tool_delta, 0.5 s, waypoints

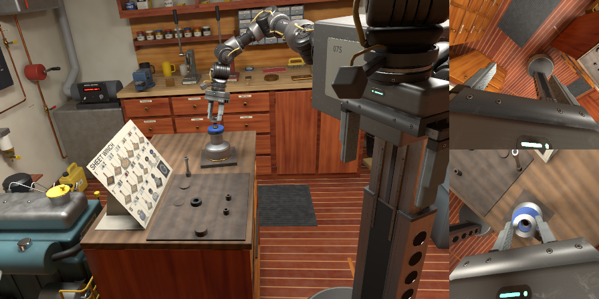R -93 553 1451, -21 94 -26, -78 0 62, 47. L 178 228 364, 0 100 0, -39 0 92, 110. Base. Camera 771, -4 44 89, 100 9 0

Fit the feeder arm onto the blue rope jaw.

R498500507500500500489 L500500500 B500500500
